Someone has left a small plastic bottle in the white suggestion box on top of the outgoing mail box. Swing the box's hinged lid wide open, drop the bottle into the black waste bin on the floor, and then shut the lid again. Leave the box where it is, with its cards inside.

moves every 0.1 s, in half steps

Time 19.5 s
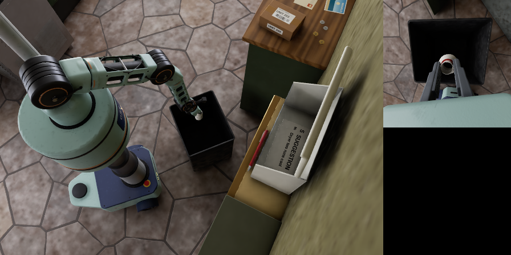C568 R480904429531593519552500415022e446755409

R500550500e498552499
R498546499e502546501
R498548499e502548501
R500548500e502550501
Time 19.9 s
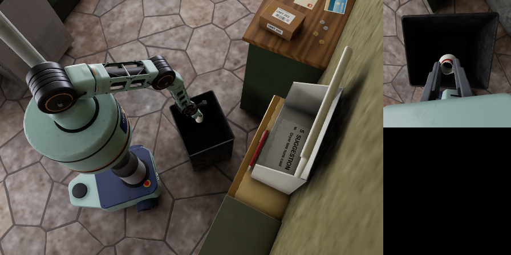C568 R480913429531593519552500415022e446764409

R500548500e502550501
R500546500e502548501
R500540500e505540504
R500526500e508526506
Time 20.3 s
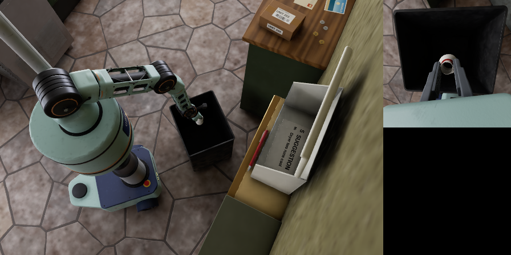C568 R480922429531593519552500415022e446773409

hold
hold
hold
hold
hold
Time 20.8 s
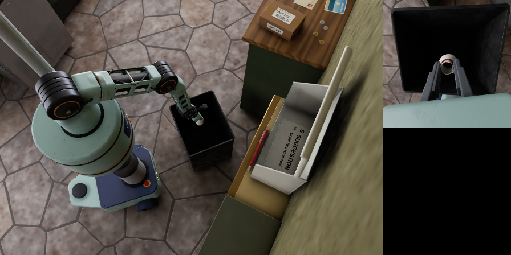C568 R480923429531593519552500415022e447774410

hold
R500500500500500500523
hold
hold
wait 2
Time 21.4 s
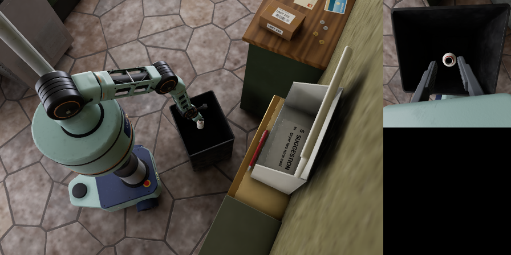C568 R481923429531593519552500415040e447774410

hold
hold
hold
R509456484499502502535
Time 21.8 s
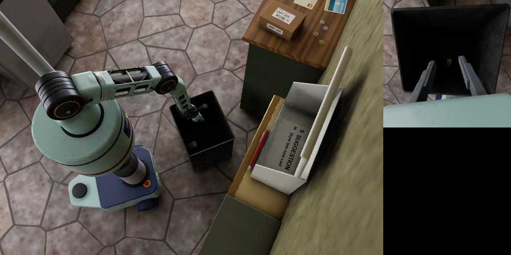C568 R481923429531593519552500415045e447774410

R519412472498506503500
R532376461499510504500
R530370457498512506500
R530368457498512506500
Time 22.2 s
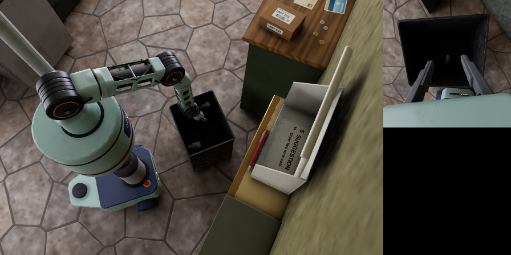C568 R484906423530594517548500412066e457756409

R530368457498512506500
R532368457498514506500
R532370457498514506500
R532368457498512506500
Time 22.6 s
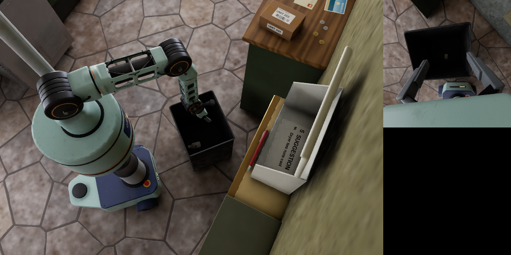C568 R490884416528595514541501409080e466732405

R530370457496512505500
R531370458496512505500
R528370459497512508500
R531370458498512506500
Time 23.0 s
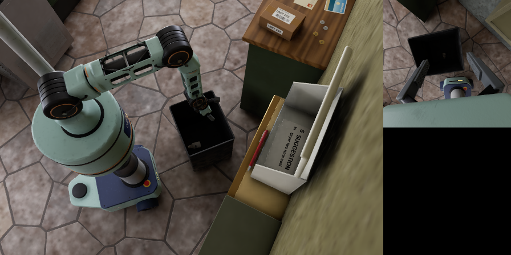C568 R495861409526596510535501406080e468709399

R530370457498512506500
R528370456498512503500
R527370458498512503500
R526370455498514503500
